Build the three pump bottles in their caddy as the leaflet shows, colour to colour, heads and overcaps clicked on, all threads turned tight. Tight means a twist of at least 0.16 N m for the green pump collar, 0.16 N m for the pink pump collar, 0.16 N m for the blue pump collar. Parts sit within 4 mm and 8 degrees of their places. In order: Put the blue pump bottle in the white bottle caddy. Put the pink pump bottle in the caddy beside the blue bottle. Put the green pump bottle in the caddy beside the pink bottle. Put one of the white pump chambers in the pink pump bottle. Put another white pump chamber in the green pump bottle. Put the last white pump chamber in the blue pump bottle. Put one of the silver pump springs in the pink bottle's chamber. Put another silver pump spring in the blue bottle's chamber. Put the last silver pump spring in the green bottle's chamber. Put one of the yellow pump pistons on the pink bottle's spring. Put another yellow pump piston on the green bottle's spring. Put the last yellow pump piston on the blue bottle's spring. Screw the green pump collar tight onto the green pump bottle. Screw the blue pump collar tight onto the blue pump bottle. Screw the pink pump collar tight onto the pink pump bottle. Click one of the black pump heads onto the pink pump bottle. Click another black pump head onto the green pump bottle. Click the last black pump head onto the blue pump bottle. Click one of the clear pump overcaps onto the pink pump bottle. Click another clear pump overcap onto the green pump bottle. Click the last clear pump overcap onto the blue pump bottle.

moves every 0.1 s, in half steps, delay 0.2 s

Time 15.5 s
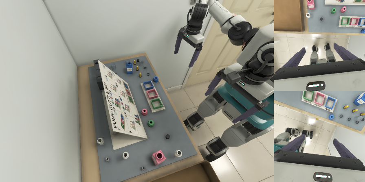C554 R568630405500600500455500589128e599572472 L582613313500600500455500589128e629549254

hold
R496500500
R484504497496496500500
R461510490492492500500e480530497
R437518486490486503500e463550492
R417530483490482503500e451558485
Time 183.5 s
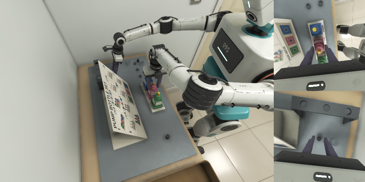C554 R455674423475597493471500596042e543600450 L523658373500600500589500545047e545572303

L500500500500390500500e503484505
L500502500500388500500
L500500500500388500500e504482507
L500498500500390500500
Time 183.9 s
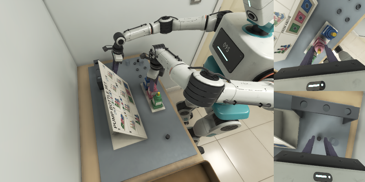C554 R455674423475597493471500596042e543600450 L523658373500600500526500597047e545569304

L500498500500390500500e505482505
L500500500500388500500
L500500500500388500500e506480510
L500500500500396500482
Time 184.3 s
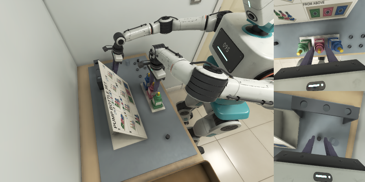C554 R455673423475597493471500596042e543600450 L523658373500600500437500577047e546565306

L499500502502436501500
L500500500500478500500
hold
hold
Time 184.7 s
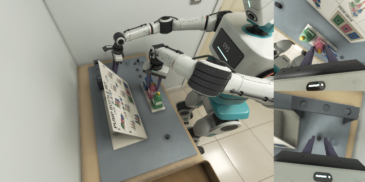C554 R455674423475597493471500596042e543600450 L523658373500600500407500538047e547563307

hold
hold
hold
L500500500500546500500e499504496
L500500500500592500500
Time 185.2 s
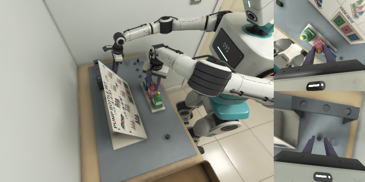C554 R455673423475597493471500596042e543600450 L523658373500600500407500538037e547563307

L501500498500608500500e494518490
L501502498501610498500
L500500500500610500500e496518493
L500500500500608500500
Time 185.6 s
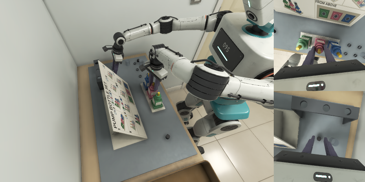C554 R455673423475597493471500596042e543600450 L523658373500600500459500591037e546567305

L500500500500610500500e497514495
L501500498500610500500
L502500499498610499500
L502500499498610499500e498510501
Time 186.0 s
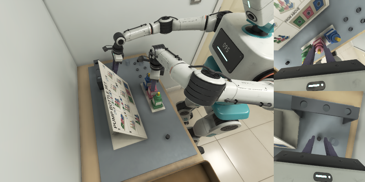C554 R455674423475597493471500596042e543600450 L523658373500600501539500592037e545570303

L500502500498610499500
L500500500500608500500
L500500500500608500500e498514493
L500500500500610500500
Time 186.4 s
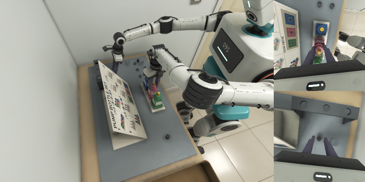C554 R455673423475597493471500596042e543600450 L523658373500600500594500534037e545573303

L500500500500610500500e499510496
L501502498500610500500
L501500498500610500500e499504502
L501500498498610499500
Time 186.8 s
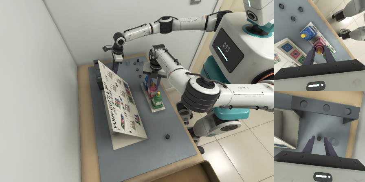C554 R455674423475597493471500596042e543600450 L523658373500600500583501444037e544576302

L500500500498610499500
L502500499500608500500e498508499
L501500498500608500500
L501500498498610499500
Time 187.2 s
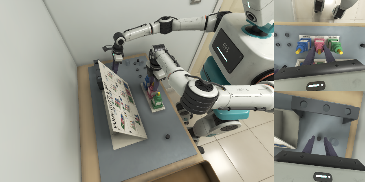C554 R455673423475597493471500596042e543600450 L523658373500600500525500403037e544578301

L500502500498610499500e499506502
L501502498498610499500
L501500498498610499500
L501500498500604500500e499502502
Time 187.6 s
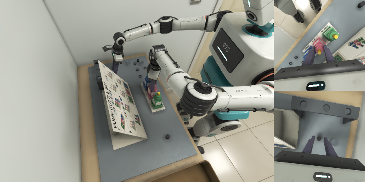C554 R455673423475597493471500596042e543600450 L523659373500600500446500416038e544580301

L498500499500566500500
L500500500500526500500
hold
hold
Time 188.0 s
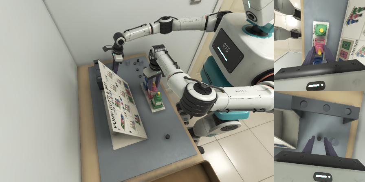C554 R455674423475597493471500596042e543600450 L523659373500600500413500451037e544580301

R500508500
R500516500
R501526498
R499530498
R500528500
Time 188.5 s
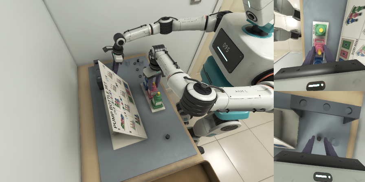C554 R455677423475597493471500596042e543602449 L523659373500600500413500451037e544580301

R500520500500498500468 L500500500500502500514
R500510500
hold
hold
